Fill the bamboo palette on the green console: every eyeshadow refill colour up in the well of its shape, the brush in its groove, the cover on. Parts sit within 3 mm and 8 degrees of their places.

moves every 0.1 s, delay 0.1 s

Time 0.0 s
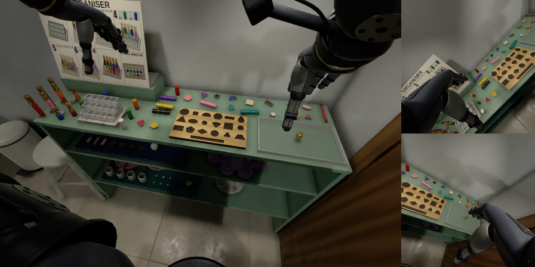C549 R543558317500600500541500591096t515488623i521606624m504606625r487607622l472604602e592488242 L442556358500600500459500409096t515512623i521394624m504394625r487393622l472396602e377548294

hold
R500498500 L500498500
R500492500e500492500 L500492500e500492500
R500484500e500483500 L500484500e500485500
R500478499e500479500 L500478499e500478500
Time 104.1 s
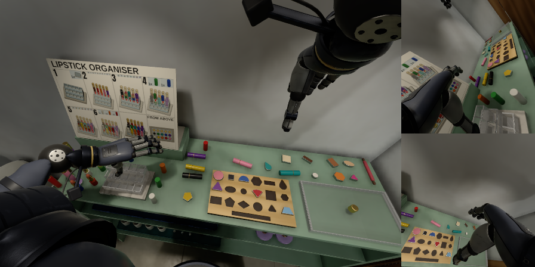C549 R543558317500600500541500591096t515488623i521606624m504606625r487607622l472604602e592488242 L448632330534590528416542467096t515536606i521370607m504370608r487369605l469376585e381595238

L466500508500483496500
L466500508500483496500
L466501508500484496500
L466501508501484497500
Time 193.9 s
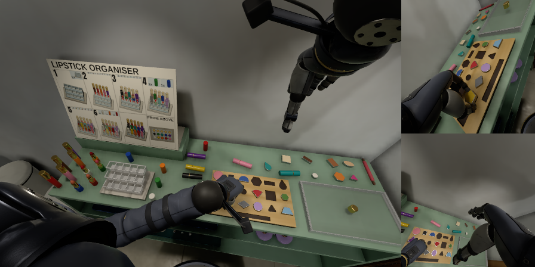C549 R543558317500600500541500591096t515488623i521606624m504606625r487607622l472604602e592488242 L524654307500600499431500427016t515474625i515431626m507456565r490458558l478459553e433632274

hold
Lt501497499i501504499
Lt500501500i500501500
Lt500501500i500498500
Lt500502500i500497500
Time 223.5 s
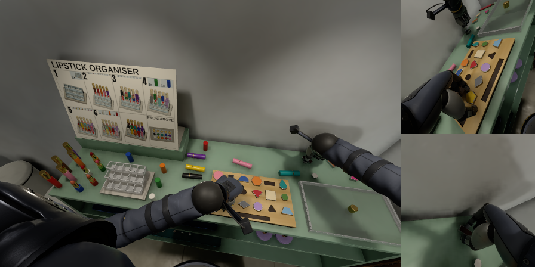C549 R609658353499600500573500568005t515531625i516559626m506544574r490540566l479539560e611581262 L524655307500600499431500427024t515480624i515426625m506456574r490460566l478461559e432632274

Rt500504499i501494498m500500499
R500501499t500507498i501492497m500500497r500500497l500500497
Rl501500497
Rt501510498i501491498m500500497r500500497
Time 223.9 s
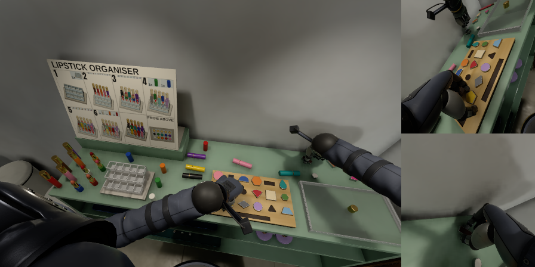C549 R609658353499600500573500568004t515531625i516557626m506544573r490540564l479539558e611581262 L524655307500600499431500427024t515480624i515426625m506456574r490460566l478461559e432632274

Rm500500497r500500497l501501498
R498497499499499500500m500500497l500500498
R495492497499498500500
R486487493500494500500i502490497m500500497r500501498l500501498
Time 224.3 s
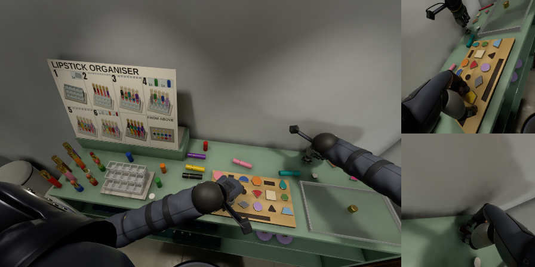C549 R608658352499600499573501569004t515532625i516557627m506544569r490540561l479539555e611581262 L524655307500600499431500427024t515480624i515426625m506456574r490460566l478461559e432632274

R475486486500490500500
R466489480500486500500e513494487
R461493477500484500500m500500498r499501498l500501499e512494488
R460496476500483500500e509496490
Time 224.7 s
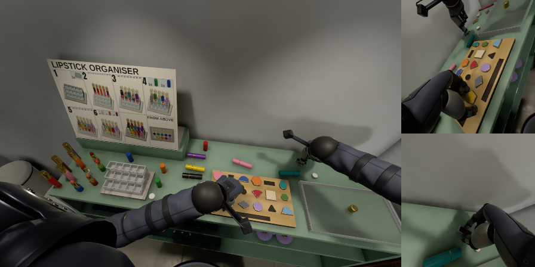C549 R596652345500600500560500580004t515532625i516557627m506544567r490541559l479541554e616578258 L524655307500600499431500427024t515480624i515426625m506456574r490460566l478461559e432632274

R459498476500483500500e507498491
R459500476500483500500
R459500476499483501500
R461501478499483501500
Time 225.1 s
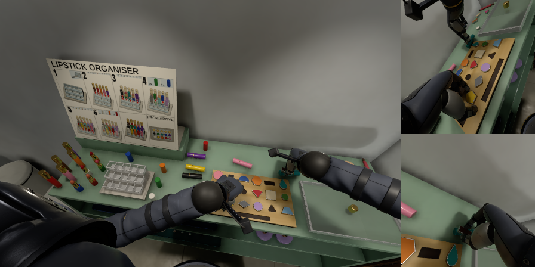C549 R578651335500600500538500593004t515532625i516557627m506544565r490542558l478541553e619577254 L524654307500600499431500427024t515480624i515426625m506456574r490460566l478461559e432632274

R464502480500485500500
R472503484500488500500e499501501
R482505489500492501500
R491505495500496501500
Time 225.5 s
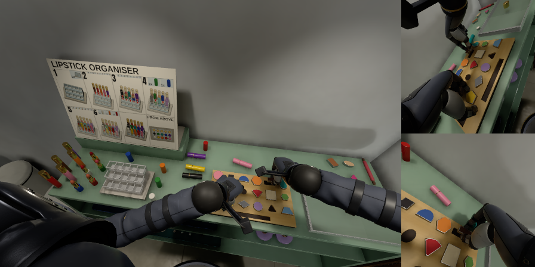C549 R564652327500600500518500598004t515532625i516557627m506544565r490542558l478541553e619579253 L524654307500600499431500427024t515480624i515426625m506456574r490460566l478461559e433632274

R497504498
hold
hold
hold
R500492500t501504499i500495499 Li499500500
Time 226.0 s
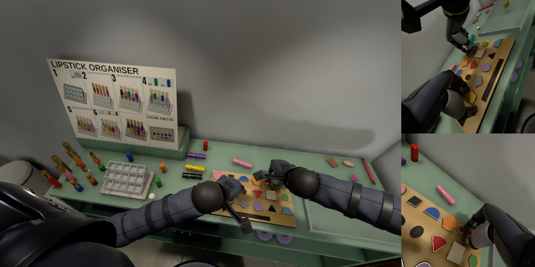C549 R562653326500600500516500599004t515532625i516557627m506544565r490542558l478541553e619580253 L524654307500600499431500427024t515480624i515427625m506456574r490460566l478461559e432632274

R501483499t499500500i500499500
R505474495t500498500i500501500
R510469490t500497500i500502500e512479490
R517468483t500496500i500504500 Li500499500
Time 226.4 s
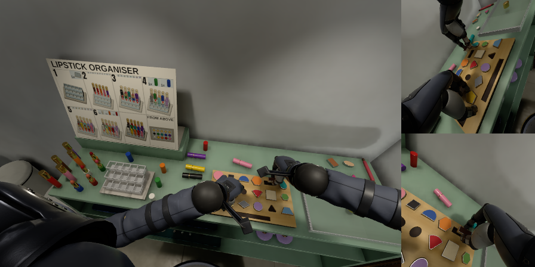C549 R564645324500600500516500599006t515530625i516558627m506544565r490542558l478541553e621576251 L524654307500600499431500427024t515480624i515427625m506456574r490460566l478461559e432632274

R523472477t500493500i499510499m500500502r500500502l500500501
R525480475t500487499i499516498m500501504r500499504
R524489476499500500500t500485499i499518498m500500504r500500504l501497503
R518496481t500491499m500501504r500500504l501498504
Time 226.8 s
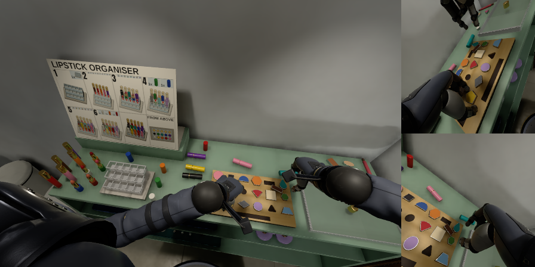C549 R574634315500600500516500599022t515521625i515570626m506545568r490541561l478541554e629568240 L524654307500600499431500427024t515480624i515426625m506456574r490460566l478461559e432632274

R512499488i500506500m500499505r500501503l500500503
R506501494r500500502l500500503
Rm500499503r500500502 Li500500501
hold
